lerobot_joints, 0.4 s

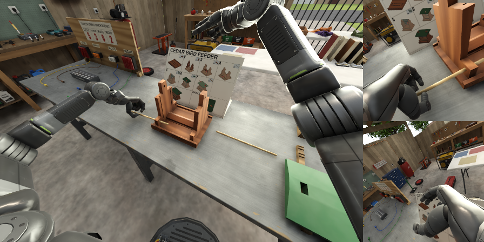R joints 100 -1 -46 43 73 -53 60, 696 125 381, 1 90 -43, 100 -2 0, 54, tips 15 12 125, 24 81 125, 6 81 125, -10 40 66, -22 39 59. L joints 58 69 -49 89 89 -58 4, 537 382 34, -6 -24 -97, -97 22 0, 8, tips 17 -31 106, 18 -63 108, 6 -43 74, -10 -40 66, -21 -39 60. Torso joints 230. Base. Head 16 40. Camera 125 26 480, 67 21 -71, 27 -96 -3
{"right_j1.pos": 100.0, "right_j2.pos": -1.3, "right_j3.pos": -46.1, "right_j4.pos": 42.7, "right_j5.pos": 72.7, "right_j6.pos": -53.1, "right_j7.pos": 60.2, "right_grip.pos": 56, "right_thumb_x.pos": 15.3, "right_thumb_y.pos": 12.3, "right_thumb_z.pos": 124.7, "right_index_x.pos": 24.1, "right_index_y.pos": 81.2, "right_index_z.pos": 125.5, "right_middle_x.pos": 6.4, "right_middle_y.pos": 81.0, "right_middle_z.pos": 125.2, "right_ring_x.pos": -9.9, "right_ring_y.pos": 40.1, "right_ring_z.pos": 66.0, "right_little_x.pos": -21.5, "right_little_y.pos": 39.4, "right_little_z.pos": 59.3, "left_j1.pos": 58.3, "left_j2.pos": 68.9, "left_j3.pos": -48.5, "left_j4.pos": 89.3, "left_j5.pos": 89.1, "left_j6.pos": -58.1, "left_j7.pos": 4.2, "left_grip.pos": 8, "left_thumb_x.pos": 17.2, "left_thumb_y.pos": -30.6, "left_thumb_z.pos": 106.3, "left_index_x.pos": 17.9, "left_index_y.pos": -63.3, "left_index_z.pos": 108.2, "left_middle_x.pos": 6.4, "left_middle_y.pos": -43.4, "left_middle_z.pos": 74.1, "left_ring_x.pos": -9.8, "left_ring_y.pos": -39.9, "left_ring_z.pos": 66.0, "left_little_x.pos": -20.9, "left_little_y.pos": -38.8, "left_little_z.pos": 59.7, "t1.pos": 230.3, "forward.pos": 0.0, "left.pos": 0.0, "turn_left.pos": 0.0, "pan.pos": 15.6, "tilt.pos": 39.8}

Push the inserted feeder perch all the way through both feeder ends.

{"right_j1.pos": 99.9, "right_j2.pos": -1.2, "right_j3.pos": -46.1, "right_j4.pos": 42.9, "right_j5.pos": 72.8, "right_j6.pos": -53.1, "right_j7.pos": 60.2, "right_grip.pos": 56, "right_thumb_x.pos": 15.4, "right_thumb_y.pos": 11.6, "right_thumb_z.pos": 124.7, "right_index_x.pos": 24.1, "right_index_y.pos": 81.4, "right_index_z.pos": 125.5, "right_middle_x.pos": 6.3, "right_middle_y.pos": 81.1, "right_middle_z.pos": 125.2, "right_ring_x.pos": -9.9, "right_ring_y.pos": 40.7, "right_ring_z.pos": 65.8, "right_little_x.pos": -21.0, "right_little_y.pos": 39.5, "right_little_z.pos": 58.4, "left_j1.pos": 58.9, "left_j2.pos": 66.4, "left_j3.pos": -46.8, "left_j4.pos": 70.6, "left_j5.pos": 103.4, "left_j6.pos": -62.3, "left_j7.pos": -14.0, "left_grip.pos": 8, "left_thumb_x.pos": 17.2, "left_thumb_y.pos": -30.5, "left_thumb_z.pos": 106.3, "left_index_x.pos": 17.9, "left_index_y.pos": -63.2, "left_index_z.pos": 108.1, "left_middle_x.pos": 6.4, "left_middle_y.pos": -43.5, "left_middle_z.pos": 74.3, "left_ring_x.pos": -9.8, "left_ring_y.pos": -40.1, "left_ring_z.pos": 65.4, "left_little_x.pos": -20.6, "left_little_y.pos": -38.7, "left_little_z.pos": 59.7, "t1.pos": 230.6, "forward.pos": 0.2, "left.pos": 0.2, "turn_left.pos": 0.0, "pan.pos": 15.6, "tilt.pos": 39.8}
